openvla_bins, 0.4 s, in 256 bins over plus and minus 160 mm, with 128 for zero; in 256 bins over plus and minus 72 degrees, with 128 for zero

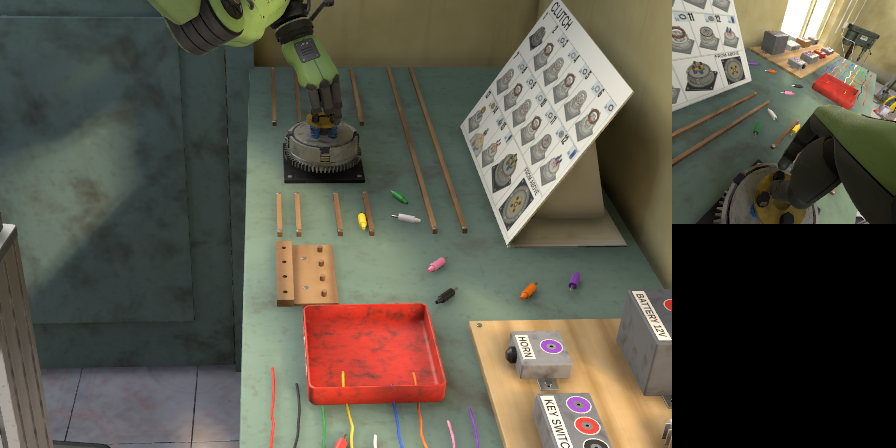R -6 -189 1648, 21 79 57, 33 49 -81, 6, tips 15 31 124, 16 62 125, 6 43 74, -10 40 66. Base. Camera 814, 3 -85 -53

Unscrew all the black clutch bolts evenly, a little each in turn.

128 128 128 127 123 127 0 129 140 124 131 116 124 128 128 126 128 129 126 128 128 128
